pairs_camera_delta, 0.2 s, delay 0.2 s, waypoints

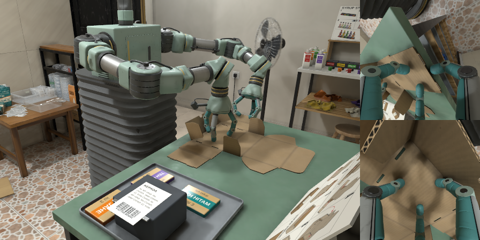R 139 49 1040, 0 92 39, 38 -36 85, 73, tips 0 -44 147, 38 22 147, -39 22 147. L 287 -8 1220, -28 96 0, 54 16 83, 45, tips 0 31 133, 26 -15 132, -26 -15 132. Base. Camera 454, 1 -93 -38

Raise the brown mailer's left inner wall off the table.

R: position x=-2 y=+11 z=+4 rotation rx=-0.7 ry=+0.3 rz=+0.0 grip=-2 thumb thumb_x=+0 thumb_y=+0 thumb_z=+1 index index_x=-4 index_y=+2 index_z=+1 middle middle_x=+1 middle_y=+0 middle_z=+1 | L: position x=-2 y=-13 z=-10 rotation rx=+1.8 ry=+0.4 rz=-1.1 grip=-1 thumb thumb_x=+0 thumb_y=-1 thumb_z=+0 index index_x=+0 index_y=+0 index_z=+0 middle middle_x=+0 middle_y=+0 middle_z=+0 | base forward=+0 left=+0 turn_left=+0.0
